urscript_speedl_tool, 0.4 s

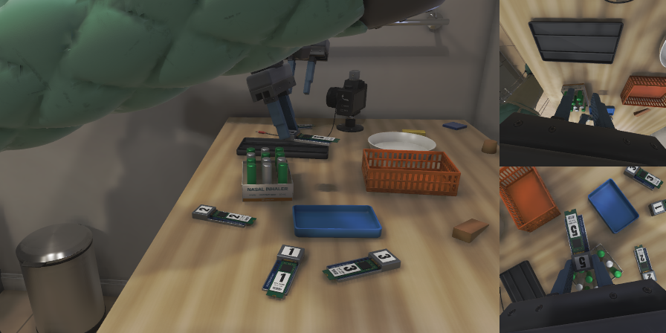R 69 234 776, 31 94 -15, -44 0 -90, 34. L 109 193 972, -16 91 -39, 92 0 -39, 32. Base. Camera 359, -1 37 93, 100 2 0

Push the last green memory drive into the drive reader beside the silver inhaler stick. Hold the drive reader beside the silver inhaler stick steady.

speedl(in_tool([0.051, -0.086, 0.034, -0.49, 0.00, 1.36]), a=5) # right
rq_move(199) # right
speedl(in_tool([0.062, -0.029, -0.028, -0.14, -0.02, -0.30]), a=5) # left
rq_move(181) # left
set_base([0.000, 0.000, 0.000])
